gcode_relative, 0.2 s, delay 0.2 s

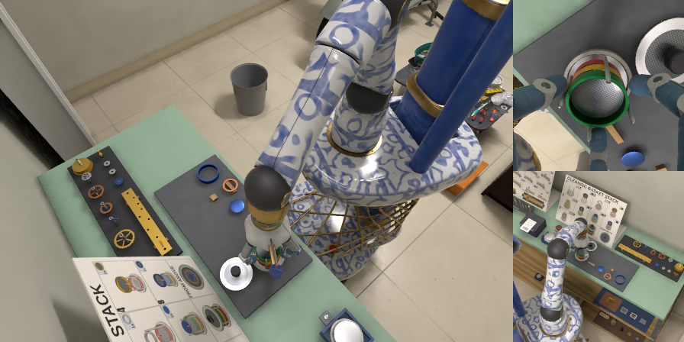R 410 274 61, 0 0 -100, 80 -61 0, 63, tips 0 -40 147, 34 20 147, -34 20 147. Camera 484 521 737, -13 -55 -83, -96 27 -3

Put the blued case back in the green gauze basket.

G91 G1 X0.1 Y0.1 Z17.9 A0.0 B0.0 C0.0 S64.6
